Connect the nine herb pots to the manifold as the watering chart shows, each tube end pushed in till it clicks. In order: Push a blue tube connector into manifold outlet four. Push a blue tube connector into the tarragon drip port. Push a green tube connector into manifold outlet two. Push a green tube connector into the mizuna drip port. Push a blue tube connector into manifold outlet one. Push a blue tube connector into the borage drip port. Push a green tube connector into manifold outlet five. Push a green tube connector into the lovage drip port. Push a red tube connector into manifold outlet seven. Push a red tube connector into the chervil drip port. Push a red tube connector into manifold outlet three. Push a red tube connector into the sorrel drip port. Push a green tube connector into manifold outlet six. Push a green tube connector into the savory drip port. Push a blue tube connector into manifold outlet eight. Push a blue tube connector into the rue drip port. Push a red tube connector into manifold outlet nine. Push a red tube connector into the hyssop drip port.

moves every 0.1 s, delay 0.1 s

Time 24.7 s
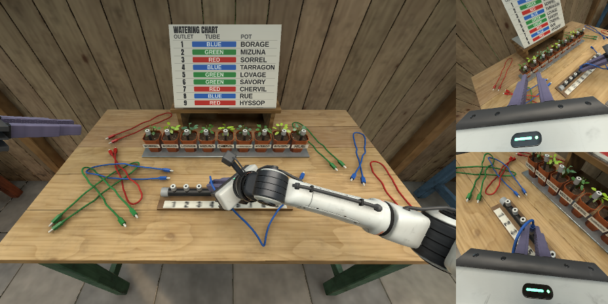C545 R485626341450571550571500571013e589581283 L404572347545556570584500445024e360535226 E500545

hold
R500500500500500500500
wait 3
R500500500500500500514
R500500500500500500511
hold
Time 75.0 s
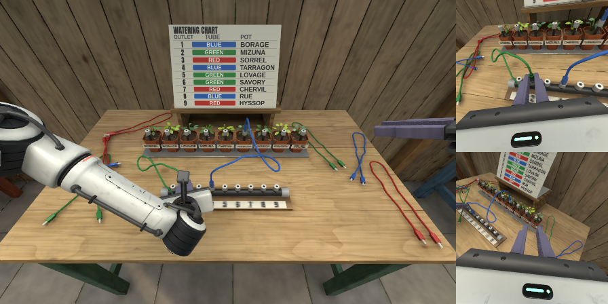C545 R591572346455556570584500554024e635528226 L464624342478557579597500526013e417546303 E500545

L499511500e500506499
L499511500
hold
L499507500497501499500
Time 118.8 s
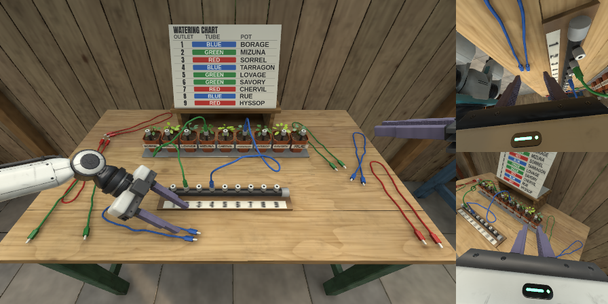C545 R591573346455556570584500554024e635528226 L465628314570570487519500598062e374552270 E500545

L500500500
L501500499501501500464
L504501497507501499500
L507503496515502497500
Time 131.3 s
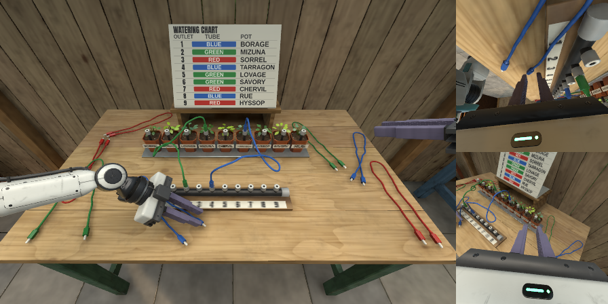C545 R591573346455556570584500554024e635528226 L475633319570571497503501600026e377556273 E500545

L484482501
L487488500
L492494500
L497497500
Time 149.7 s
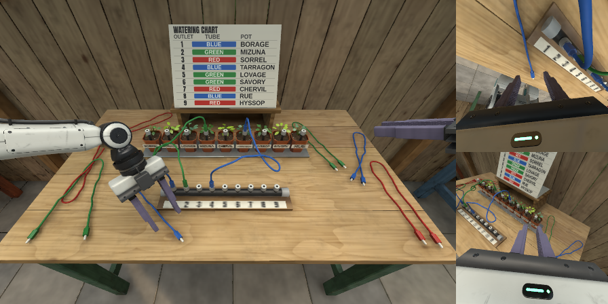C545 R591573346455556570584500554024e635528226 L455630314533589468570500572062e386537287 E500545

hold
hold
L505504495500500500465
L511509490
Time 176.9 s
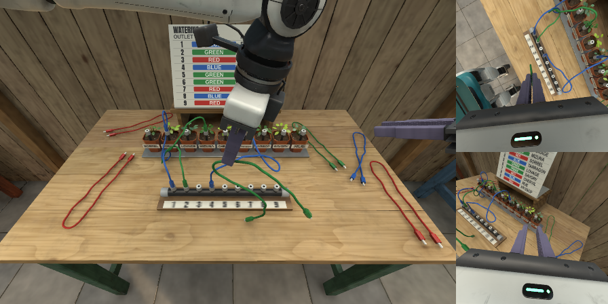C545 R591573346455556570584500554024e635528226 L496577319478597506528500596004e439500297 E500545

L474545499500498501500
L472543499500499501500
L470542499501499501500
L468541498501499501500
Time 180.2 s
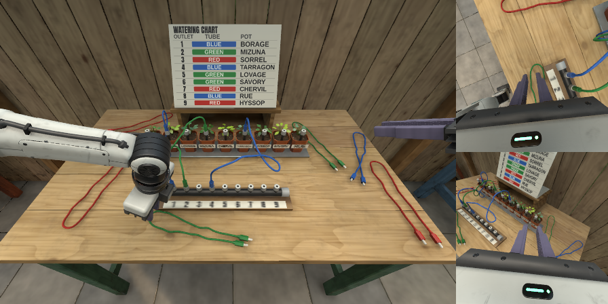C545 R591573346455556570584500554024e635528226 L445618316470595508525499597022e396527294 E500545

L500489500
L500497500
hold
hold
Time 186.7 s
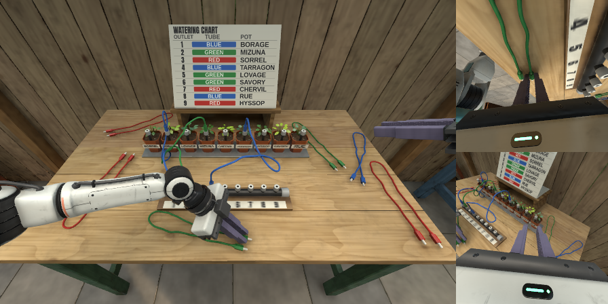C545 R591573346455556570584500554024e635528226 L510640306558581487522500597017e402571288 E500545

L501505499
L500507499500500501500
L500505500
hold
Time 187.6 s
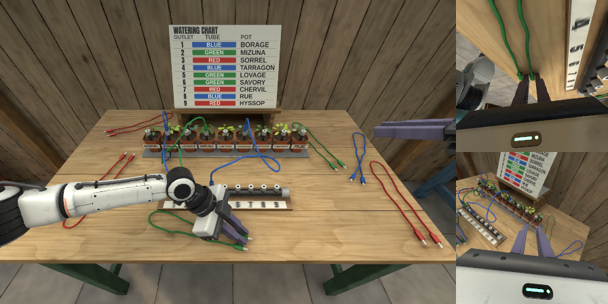C545 R591573346455556570584500554024e635528226 L510641306557581487522500597017e403571288 E500545

hold
hold
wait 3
L500497500
L500486500501500500500
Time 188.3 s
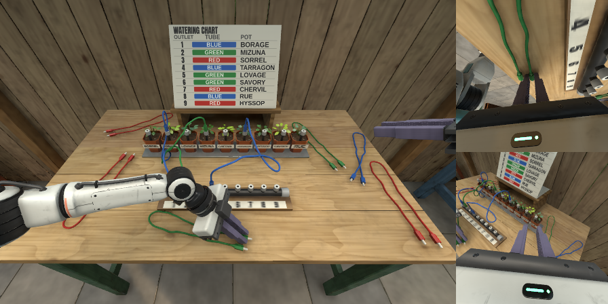C545 R591573346455556570584500554024e635528226 L510640306557581487522500597013e403571288 E500545

L500467502504502500500
L498453504509505501500
L496447508515509503500e494468511
L495446512521512504500e497465512
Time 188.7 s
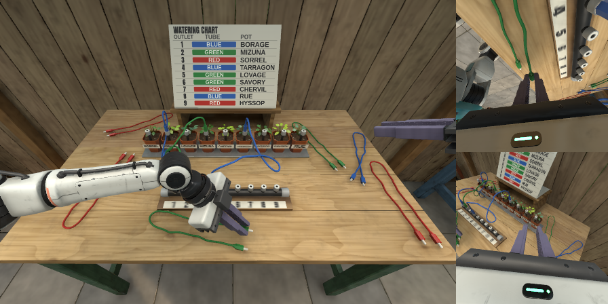C545 R591573346455556570584500554024e635528226 L509622308555584495529487595013e400562291 E500545

L495450515524515505500e498465511
L494454517526517507500
L492459520528518509500
L491465522529518510500
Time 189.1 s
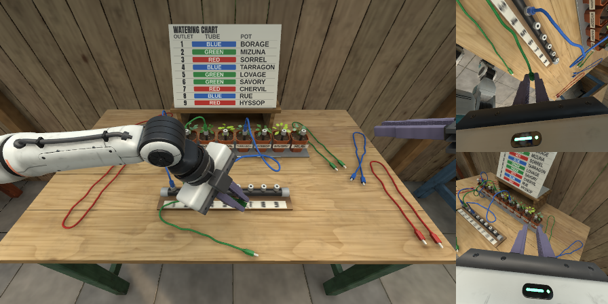C545 R591573346455556570584500554024e635528226 L506601316547587516554457573013e400547295 E500545

L491471523528518512500
L491476523528518514500
L491482524528518516500e505476504
L490488524528518518500e506479504
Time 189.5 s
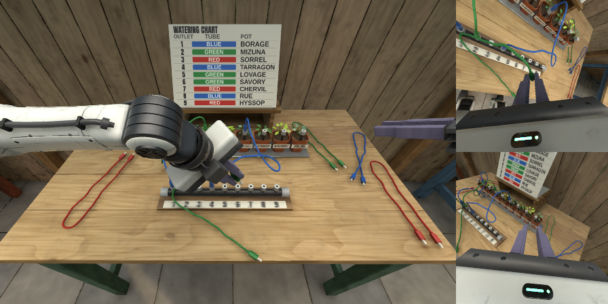C545 R591573346455556570584500554024e635528226 L502590326538583542579448532013e401536297 E500545

Re500500500 L490495523527517519500e508485504
L491502522526516520500e509489504
Re500502499 L492510521526516522500
L492517520525514523500
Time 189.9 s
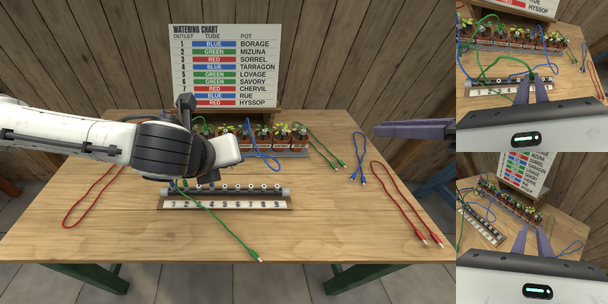C545 R591572346455556570584500554024e635528225 L498590336528571565595471491013e405531299 E500545

L493528515521512521500
L495537511517509517500
L497535507510505510500
L498528502
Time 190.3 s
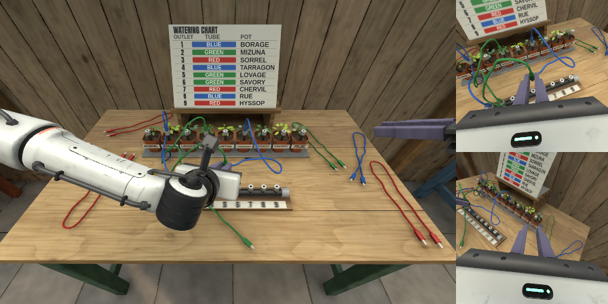C545 R591573346455556570584500554024e635528226 L496605341521559578597500474013e412539302 E500545

L499517500500500501500e504508501
L499509500
hold
L499502500
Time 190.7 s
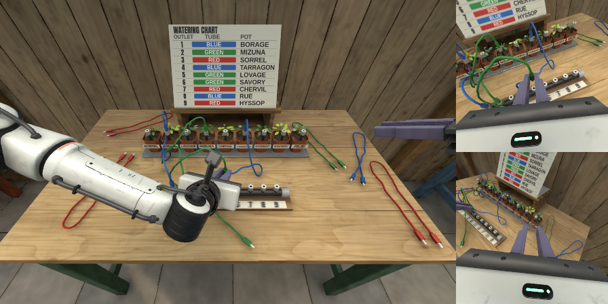C545 R591573346455556570584500554024e635528226 L496609341521559578596501474013e413541302 E500545

hold
hold
hold
hold
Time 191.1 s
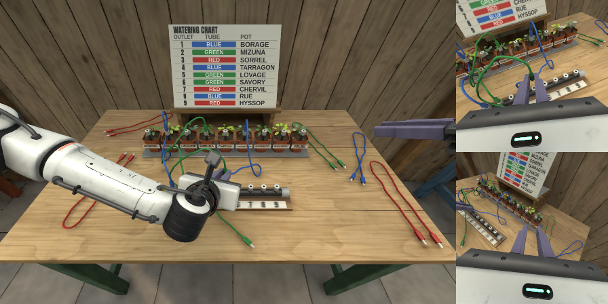C545 R591573346455556570584500554024e635528226 L496610341521559578597500474013e413541302 E500545

L500508501
L500516501501500500500
L499521500502500499500
L499521500e504514499
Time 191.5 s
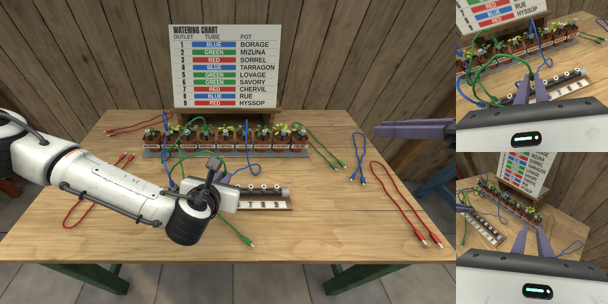C545 R591573346455556570584500554024e635528226 L496615341521558579597500474013e414546302 E500545

L499518500e505511499
L500515500e505507500
L499512500e503508499
L499508500e501506499
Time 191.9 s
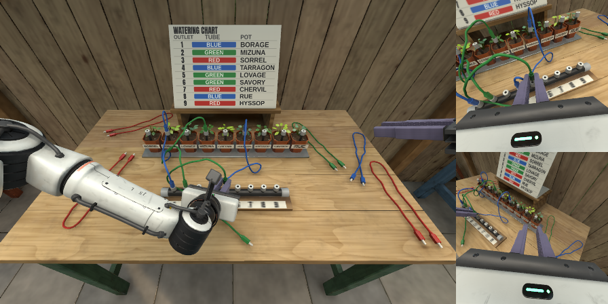C545 R591573346455556570584500554024e635528226 L496622341521557579597500474013e416550302 E500545

L499504500
hold
hold
hold
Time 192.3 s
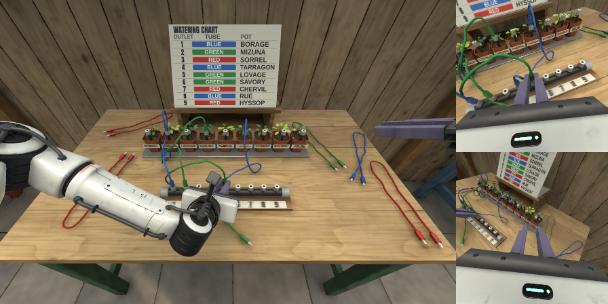C545 R591573346455556570584500554024e635528226 L495622341521557580597501474013e416550302 E500545

hold
L501502500
hold
L501503500
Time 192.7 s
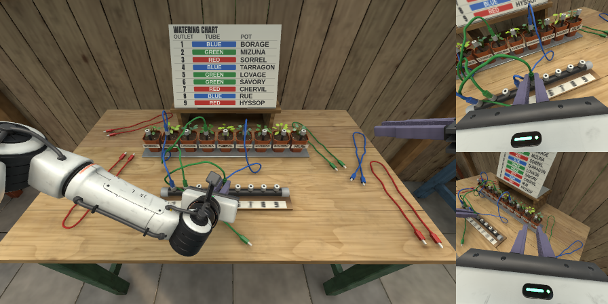C545 R591573346455556570584500554024e635528226 L495623341521557579597501474013e416550302 E500545

hold
hold
L501502500
L501503500
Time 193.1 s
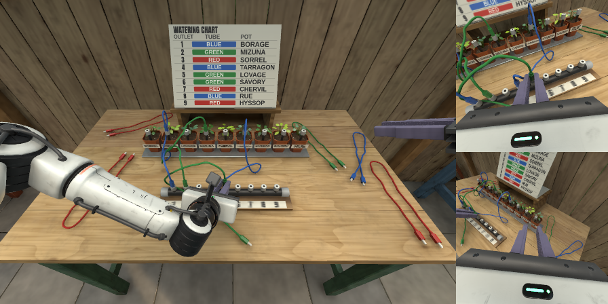C545 R591573346455556570584500554024e635528226 L495623341521557580597500474013e416550302 E500545

hold
L501504500
hold
L501503500
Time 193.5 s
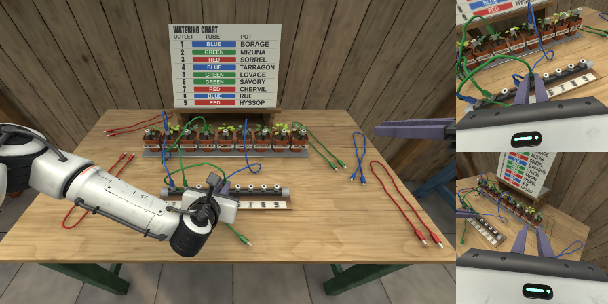C545 R591573346455556570584500554024e635528226 L495624341521557580597500474013e416551301 E500545

L501504500
L501506500
L500506500
L500507500499500500500
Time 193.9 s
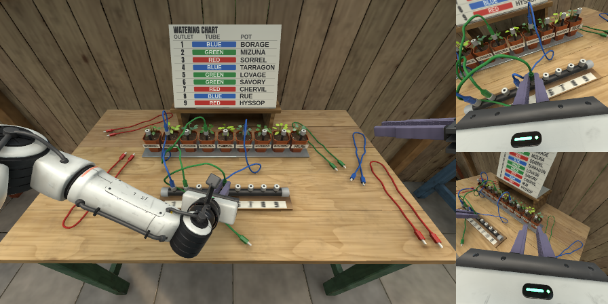C545 R591573346455556570584500554024e635528226 L495624342521556580597500474013e416552302 E500545

L500508500
L500508499499500500500
L500508499
L500507500499500500500
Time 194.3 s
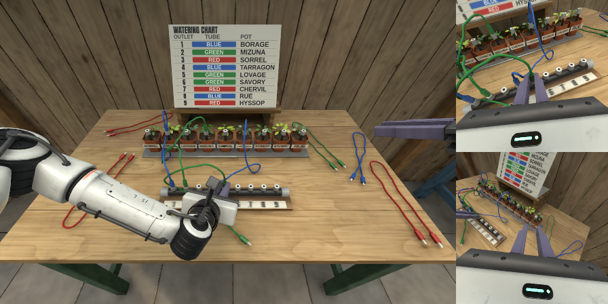C545 R591573346455556570584500554024e635528226 L495625341521555581597500475013e416553301 E500545

L500507500
L500508500499500500500
L500509499
L500510499499501500500
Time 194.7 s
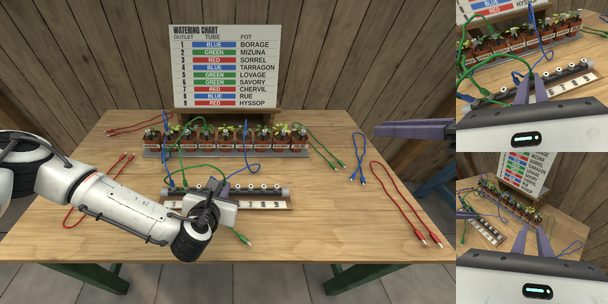C545 R591573346455556570584500554024e635528226 L495625342521554582597500475013e416554301 E500545

hold
L500510500498500499500
L500510499498500499500
L500501501499500501500
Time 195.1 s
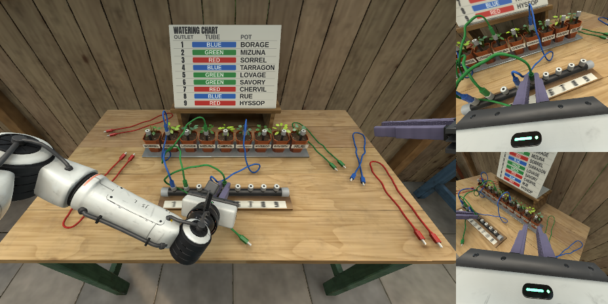C545 R591573346455556570584500554024e635528226 L495625342522552583597499475013e416555301 E500545

hold
hold
hold
hold
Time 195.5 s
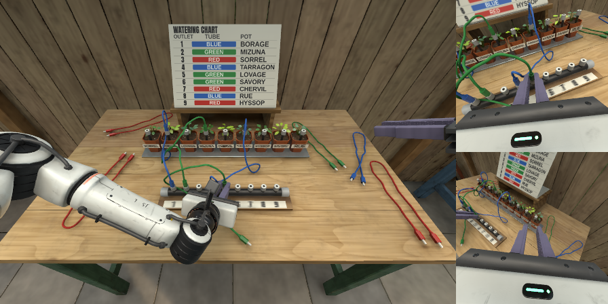C545 R591573346455556570584500554024e635528226 L495625341521553582597500475013e416554301 E500545

L500501501500500500514
L500501501500500500511
hold
hold
L499498497
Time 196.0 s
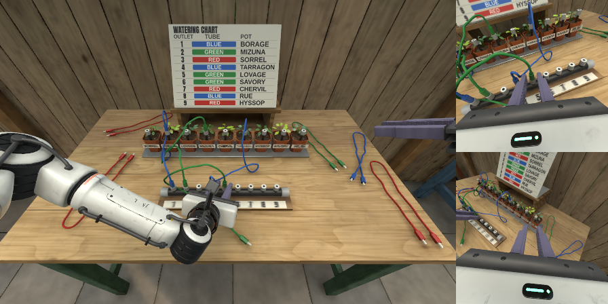C545 R591573346455556570584500554024e635528226 L495625341521553582597500475024e416554301 E500545

L498495492
L496491488
L495486483e496495500
L495480480501500500500e496492501
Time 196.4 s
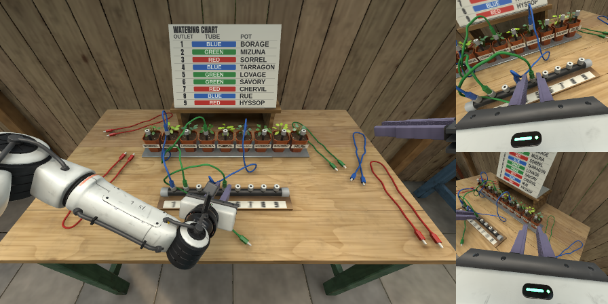C545 R591573346455556570584500554024e635528226 L494621336522553582597500474024e414553300 E500545

L495475481e496490501
L496468484497499499500e493482501
L498460489492498498500e489472501
L500459492484496497500e484476497
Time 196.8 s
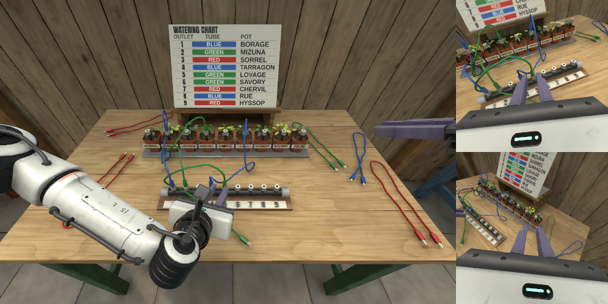C545 R591573346455556570584500554024e635528226 L492607329522557579597497476024e411545301 E500545

L502464491474492494500e481488494
L503472490468490492500e485497494
L504480489466489491500e494494497
L506487487465486491500
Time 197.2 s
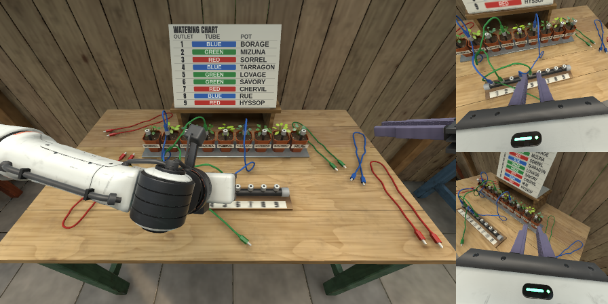C545 R591573346455556570584500554024e635528226 L493595325520581555598482491024e405541299 E500545

L507494487465485492500
L507501487466484492500
L507508487467482492500
L508516486468481493500
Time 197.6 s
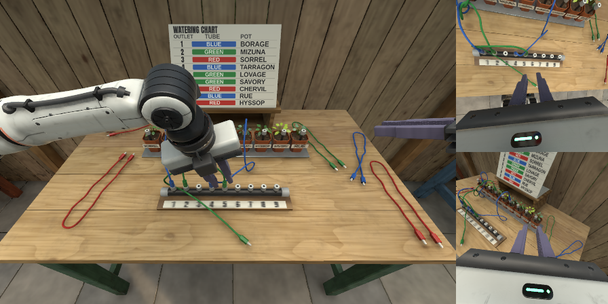C545 R591573346455556570584500554024e635528226 L495593320523596513593474527024e407544299 E500545

L508523486469480494500
L508530487470480494538
L509539488473480493500
L509545489477482494500e497532489
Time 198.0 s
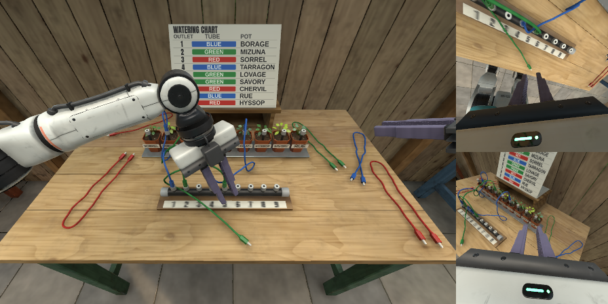C545 R591573346455556570584500554024e635528226 L499605314534591476577487563028e409557297 E500545

L508549491482485495500
L506545493489490497500
L504535495496495498500
L502523498
